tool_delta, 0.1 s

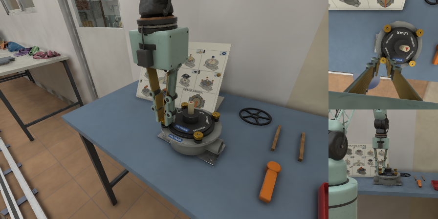R -16 282 403, 0 100 0, 77 0 -63, 22. Base. Camera 406, -3 54 84, 100 6 0

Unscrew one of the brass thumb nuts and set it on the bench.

R500500498501499461490 B500500500
